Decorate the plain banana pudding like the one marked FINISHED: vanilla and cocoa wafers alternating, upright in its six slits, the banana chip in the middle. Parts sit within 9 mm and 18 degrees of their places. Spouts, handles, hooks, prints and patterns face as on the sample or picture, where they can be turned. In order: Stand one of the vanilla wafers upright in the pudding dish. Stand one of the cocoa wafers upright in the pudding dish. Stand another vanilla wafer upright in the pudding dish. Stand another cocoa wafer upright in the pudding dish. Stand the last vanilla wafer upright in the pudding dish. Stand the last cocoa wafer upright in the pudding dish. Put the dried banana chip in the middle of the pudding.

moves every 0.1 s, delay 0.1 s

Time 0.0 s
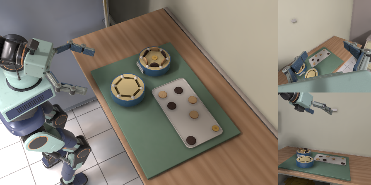C555 R469676394595530494494499400138e319657426

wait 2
Re498504495
hold
R502499501e500502494
R506496505e504495498
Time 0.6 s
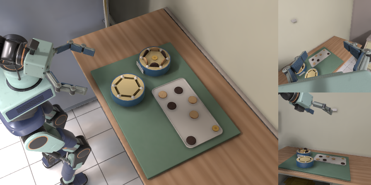C555 R469676394595529494494499400138e318659424

R516494511499499503500
R528493521497497509500
R537497527495495516500
R538506528494492521500e556456501
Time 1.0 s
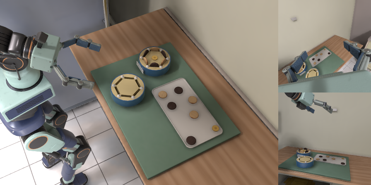C555 R478673401592539496497496400138e332644427

R536515527495488523500e558467483
R535522525495486523500e562474474
R532529524495486520500e560481476
R530533524496486516500e559485481
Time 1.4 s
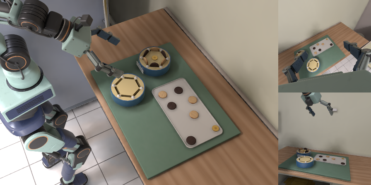C555 R492679411576564505515490402138e352634421

R527534522498487513500e554488492
R523533520499488510500
R520533518500488508500
R518533517501489506500e540498497
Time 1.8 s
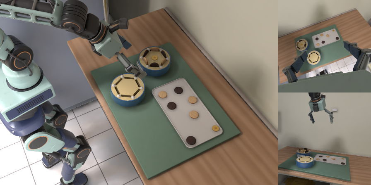C555 R504694420558580515536492407138e376628417

R518532515501489504500e535503488
R517532514501490503500e533509478
R518538516502489503500e536517465
R520545518504487502500
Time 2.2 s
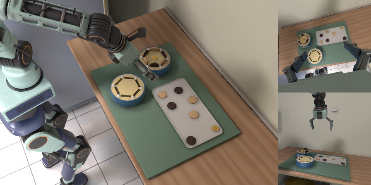C555 R512708427548584525552496414138e393629412

R521551519505485501500
R519553519505485500460
R518552518506486498460
R516552517508486496460
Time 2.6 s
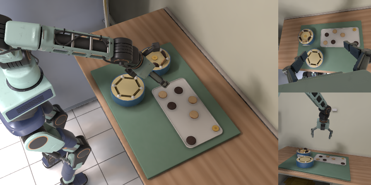C555 R521729435539583540569503428136e412642394

R515552516510486493460
R514552516512486491460
R513547513512487489460
R511547513514488488472
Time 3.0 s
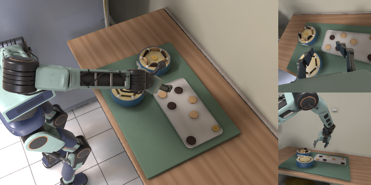C555 R528751442534573559583505445085e426667377

R509541510512492489500e510570478
R506535508508495493500e510545492
R504523506504498496500e509520500
R503513503e506506502
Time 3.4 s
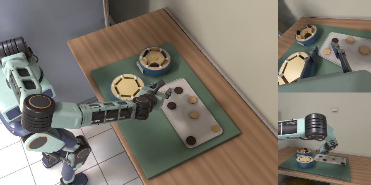C555 R532771447534556575591501458057e432697368

R501505501e502500501
hold
hold
hold
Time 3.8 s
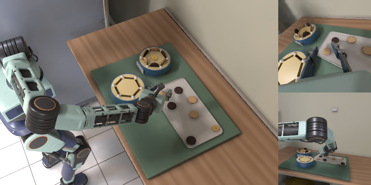C555 R532773447535556575591500458057e433697368

R500500500
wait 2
R501502501500500500494
R501505503
R502510504e506504503
R503513504500500499500e509503505
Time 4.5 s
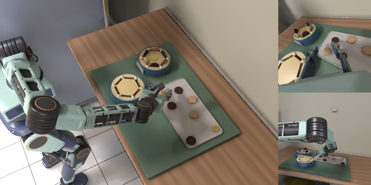C555 R533774448535556575591500458057e433698368

R502515504
R501515503
R501514501
R501512500
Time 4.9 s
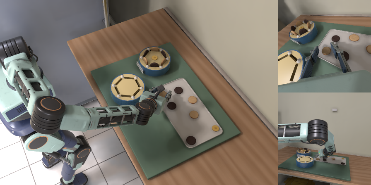C555 R533781450535555575591500458051e436700370

R500508500
R500503500
hold
hold
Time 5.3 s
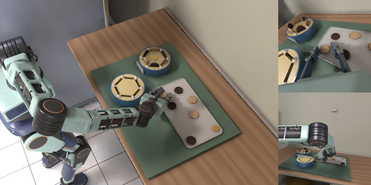C555 R534784450535556575591500458051e437703370

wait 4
R500500500
hold
R500500500500500500490
R500500500500500500490
R500500500500500500490
R500500500500500500495
hold
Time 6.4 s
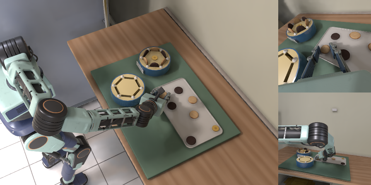C555 R534784450535555575591500458040e437703370

hold
R499494501499499500500
R498488501497499501500
R495481504489500503500
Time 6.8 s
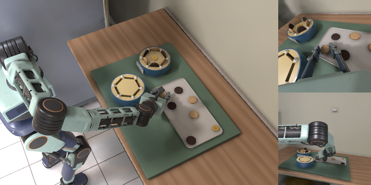C555 R533782450535556575591499458040e437702370

R492477507481499505500
R488475509475498506500
R485475510472498506500
R481476512472497507500
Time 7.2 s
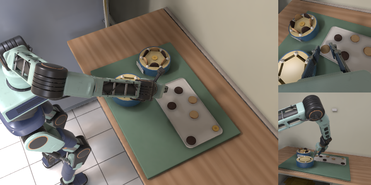C555 R529773453529578555592494461040e441674383

R478476514473496507500e499441573
R475478515473496507500e494458562
R470480516472495508500e494470553
R468484517473495508500e499483543
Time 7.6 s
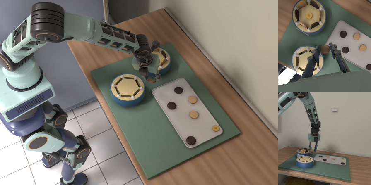C555 R519763460518596521595489470040e440647414

R467487517472495509500e506493536
R468493516472495509500e517505532
R471498516471494510500e525513536
R475504515471495510500e535525536
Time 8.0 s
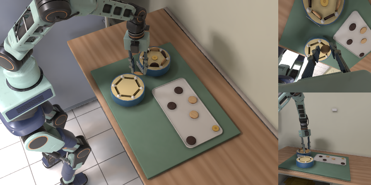C555 R504758467505598481598491482040e442642430

R480509512473496510500e541537531
R485515509478497509500e539541525
R490519506485498506500e530536518
R494515503493499503500e516522510
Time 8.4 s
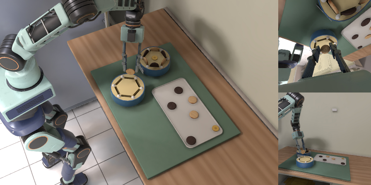C555 R497763472495585448599499489040e458656443

R498509501e507510504
R500503499
R500501499500500500500
hold
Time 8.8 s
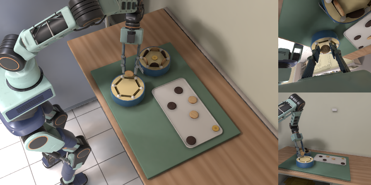C555 R496766472494583444599500489040e462662446

hold
hold
R499502501502500500500
R499504502
R499507501502500500500
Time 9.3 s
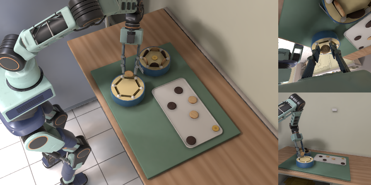C555 R496766472494584445599500489040e462662446

R499510501
R499510501501500500500
R500508501
R500505500
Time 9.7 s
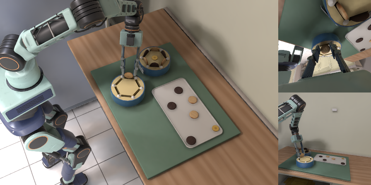C555 R495770473494584447599500490040e463663445

R500502500500500500504
hold
hold
R500500500
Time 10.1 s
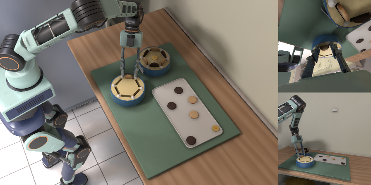C555 R495771473494584447599500490044e464664445

hold
hold
R501495501501500499500
R503488500503501498500
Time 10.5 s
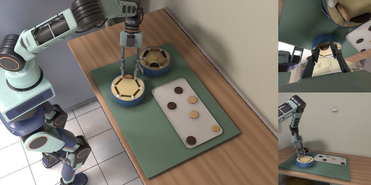C555 R495771473494585447599500490044e464664445

R509482495509506493500
R516481489516511487500
R524482481521515484500
R529487476523516483507
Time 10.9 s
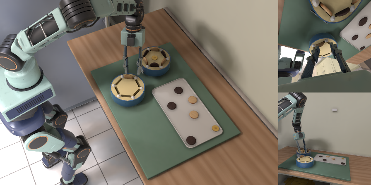C555 R501764470502593462597489478044e457656437

R533493473522516484500
R534498471522516484500e471486465
R536502469522516484500e472488473
R534505469521515484500e478493477
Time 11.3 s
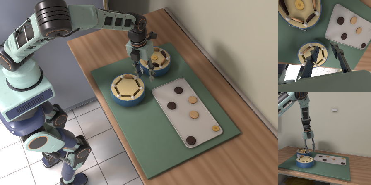C555 R517761456522597496582479446051e441646416

R534509469522514483500e483499476
R531512471523513483500e489505473
R528515474524512482500e494513469
R524517477525511482500e498523463
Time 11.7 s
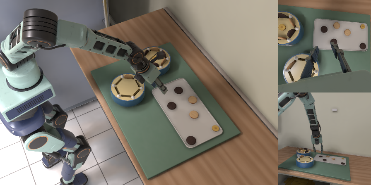C555 R531766443548585521563483424051e436649404

R519520481525509482500e498538450
R517520483523508483500e495557438
R514521489519506487500e493563442
R511522494513504491500e494561455
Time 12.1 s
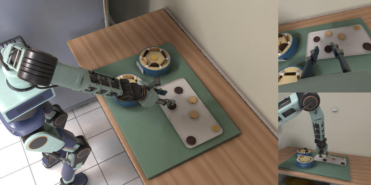C555 R538773436567564537551496414051e435663386

R507517499507502495500
R503509500
R501504501500500499500
hold
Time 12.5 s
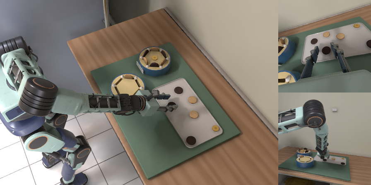C555 R541779435572556541549500413051e433681374

hold
hold
hold
R501503501
R503506501e502507498
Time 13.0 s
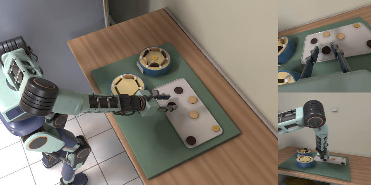C555 R541779435573556541549500413051e433681374

R503510501e503512497
R502512501e504512498
R501510502e504508499
R500506501e503505500
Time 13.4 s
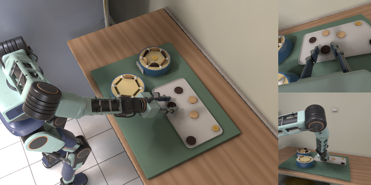C555 R542783436572556541549500413051e435685373

Re501501500
hold
R500501500500500501490
R500501500500500500490
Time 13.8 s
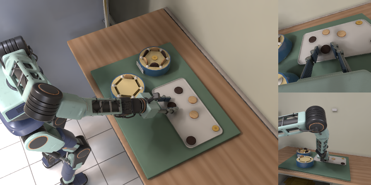C555 R542784436573555541549500413051e435686373

R500501500500500500490
hold
hold
hold
R499495500499500501500
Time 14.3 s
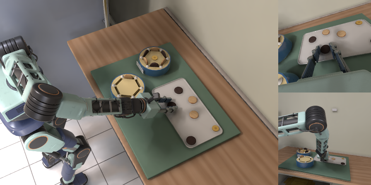C555 R542784436573555541549500413040e435686373

R497489501497499501500
R493482505488494503500
R488478508479489505500
R485476511474486506500
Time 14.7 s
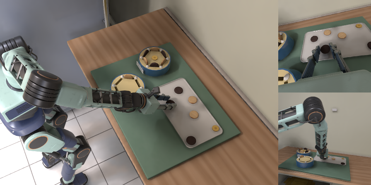C555 R540778437568562538554491416040e436677378

R481478512472483507500
R477479513471482507500
R474480515472481506500
R471481516474480506500
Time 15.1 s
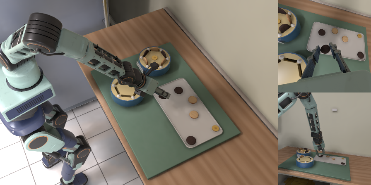C555 R531769443554581523574467442040e438649405

R468483516475479507500
R464485517475477506500e480478534
R463487517476477506500e479484522
R463489517478477505500e481488514
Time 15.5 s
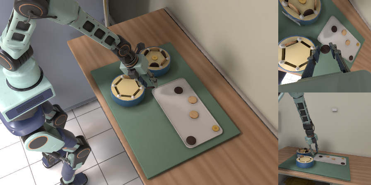C555 R516762450542591506590459484040e430635426

R462492518478476505500e484491508
R462494517478475505500e489494504
R463496516478474504500e491495507
R465499515478474503500
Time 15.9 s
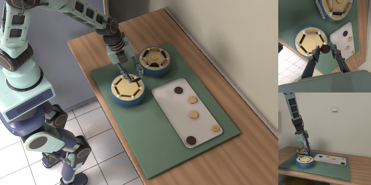C555 R497758458537592487588469536040e422630432

R466502514478475503500
R470506513478475503500
R475509510478476503500
R481513507482482502500
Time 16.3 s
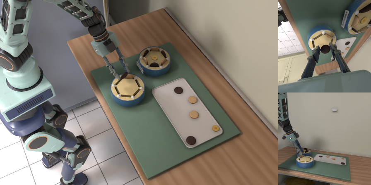C555 R485760463541587474571487569040e422630438

R485516506488488501500e531515504
R492513503494494501500e525513499
R497509500
hold
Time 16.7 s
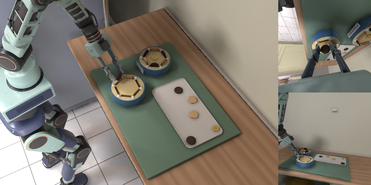C555 R480766465545583467559501581040e433635440

hold
hold
hold
hold
R500502501500500499500
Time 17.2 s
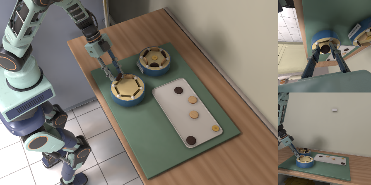C555 R480766465545583467559501581040e434636440

R499504501
R499507501
R499509501e513509497
R499509501e515511494
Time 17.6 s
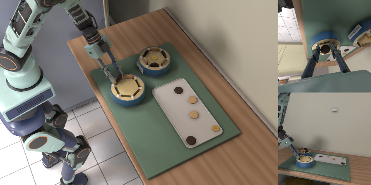C555 R480768465545583467559500581040e437637441

R500507500e513509494
R500504500500500499500e508505496
R500502501501500499504
R500501500
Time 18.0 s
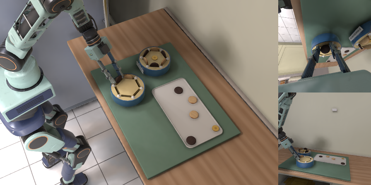C555 R479771466546583467559499581040e442641439

hold
hold
hold
hold
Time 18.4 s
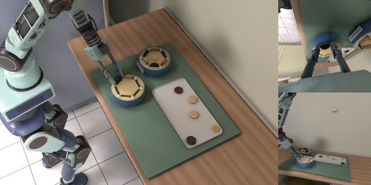C555 R480771466546583467559499581044e442641438

R500494500
R503489500503502501500
R511485495510509501500
R520483490518515501500
